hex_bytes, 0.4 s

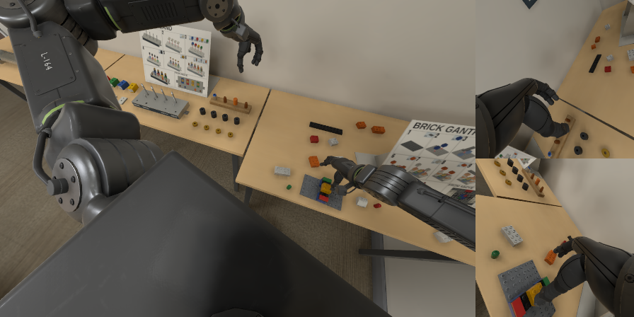R 314 511 211, 1 100 -1, -6 1 100, 80, tips 13 -7 104, 20 86 105, 5 85 105, -9 35 54, -18 34 48. L 33 291 486, 0 100 0, -74 0 -67, 45, tips 12 -10 104, 20 -68 105, 5 -68 105, -8 -34 55, -18 -33 50. Base. Camera 1417, 0 88 48, 100 0 0

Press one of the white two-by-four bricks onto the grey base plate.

A8EA357EF7E680324E0248008008008008008008008008008017F980D800800800800800800800800800718800800800800800800800800800800800800800800800800800800
